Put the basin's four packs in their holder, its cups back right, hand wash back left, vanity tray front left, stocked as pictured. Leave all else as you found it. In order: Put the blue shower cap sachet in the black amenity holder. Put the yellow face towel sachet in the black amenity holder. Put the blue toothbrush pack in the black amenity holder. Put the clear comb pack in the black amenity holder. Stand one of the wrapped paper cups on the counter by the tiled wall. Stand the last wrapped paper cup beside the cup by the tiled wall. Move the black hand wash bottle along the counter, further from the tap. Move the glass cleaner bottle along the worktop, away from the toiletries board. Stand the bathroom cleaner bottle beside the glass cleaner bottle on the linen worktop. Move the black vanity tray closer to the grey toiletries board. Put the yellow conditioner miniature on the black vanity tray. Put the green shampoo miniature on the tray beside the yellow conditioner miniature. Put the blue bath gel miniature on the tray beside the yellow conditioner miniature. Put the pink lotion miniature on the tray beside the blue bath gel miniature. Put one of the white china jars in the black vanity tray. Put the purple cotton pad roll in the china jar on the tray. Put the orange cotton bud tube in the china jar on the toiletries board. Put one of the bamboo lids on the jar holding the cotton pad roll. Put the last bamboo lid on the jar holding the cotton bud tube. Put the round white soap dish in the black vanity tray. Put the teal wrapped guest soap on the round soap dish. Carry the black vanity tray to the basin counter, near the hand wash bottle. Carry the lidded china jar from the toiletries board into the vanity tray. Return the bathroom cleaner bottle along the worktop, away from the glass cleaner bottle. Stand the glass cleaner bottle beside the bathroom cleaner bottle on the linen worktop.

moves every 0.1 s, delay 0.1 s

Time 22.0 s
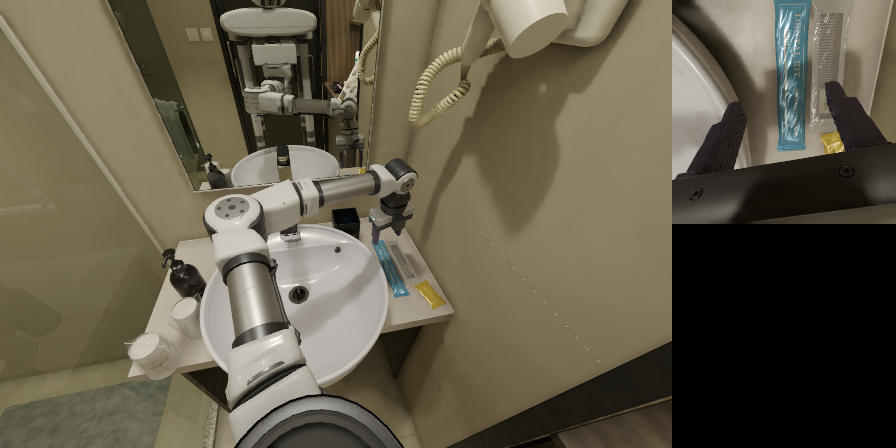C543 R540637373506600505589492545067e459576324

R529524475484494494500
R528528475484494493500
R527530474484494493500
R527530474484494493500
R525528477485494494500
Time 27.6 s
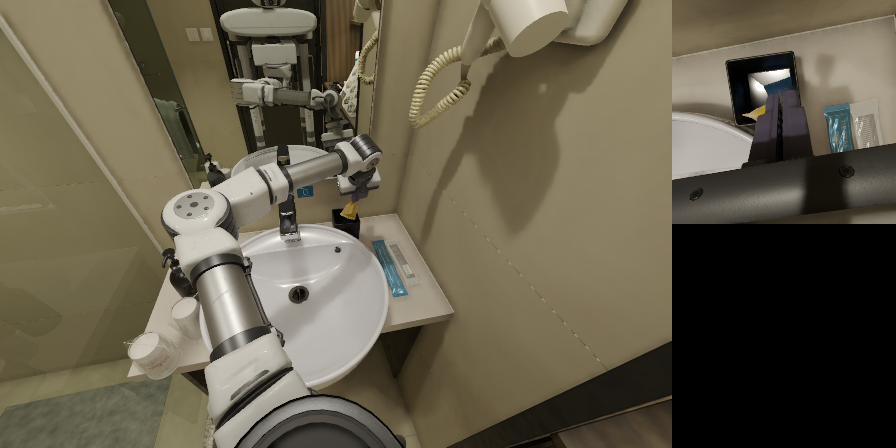C543 R508617408496586551598492520002e445567315

R490500512
hold
hold
hold
hold
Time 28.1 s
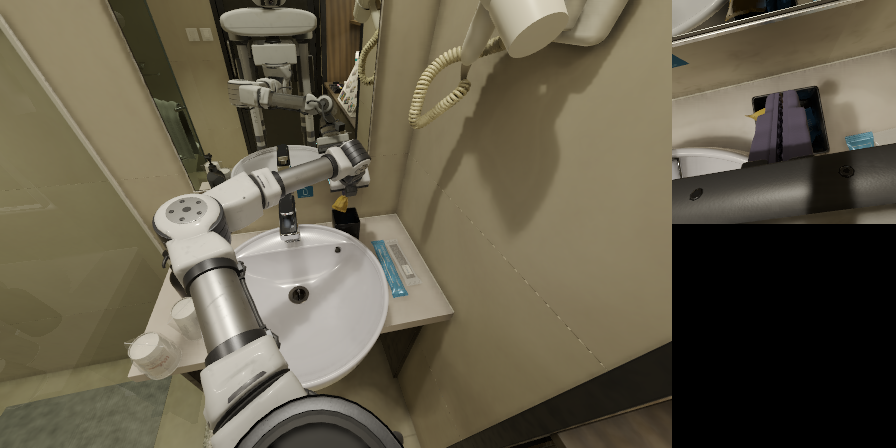C543 R504617412495582557598493518002e444567314

hold
hold
R500501499
hold
hold
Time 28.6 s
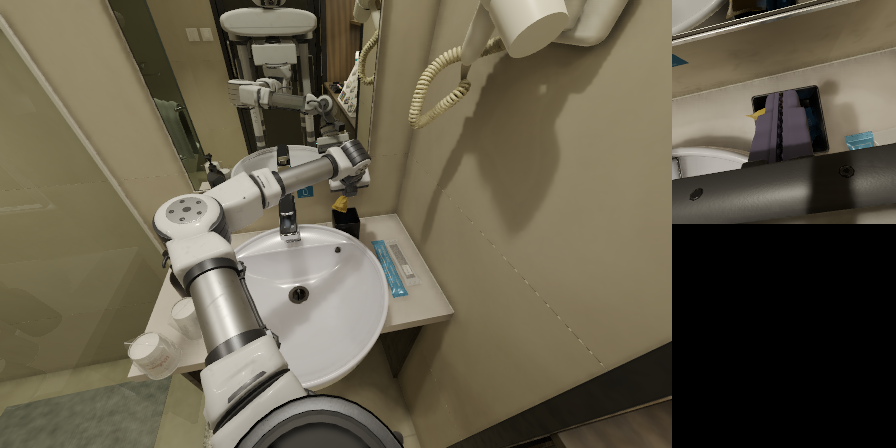C543 R504617412495582557598493518002e444567314

hold
hold
hold
R509505501
R517512502
